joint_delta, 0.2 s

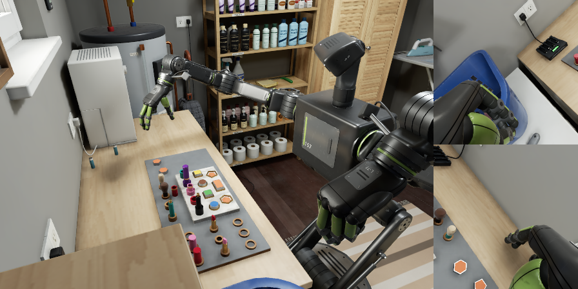R joints 104 60 -74 79 92 -80 2, 582 -358 207, -1 3 -100, 95 32 0, 96, tips 15 -12 123, 24 105 124, 6 106 125, -10 40 66, -21 39 60. L joints 131 70 -88 85 97 -94 7, 478 419 305, 0 1 -100, -98 19 0, 0, tips 15 -41 123, 24 -49 125, 6 -50 125, -10 -41 61, -22 -40 55. Torso joints 343. Camera 786 659 674, -34 -80 -49, -91 41 -3

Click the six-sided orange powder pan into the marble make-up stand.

R508492497499491489498500t500500500i499500500m500500500r500500500l501500500 Lt501498499i499501499m500501499r500500500l500499500
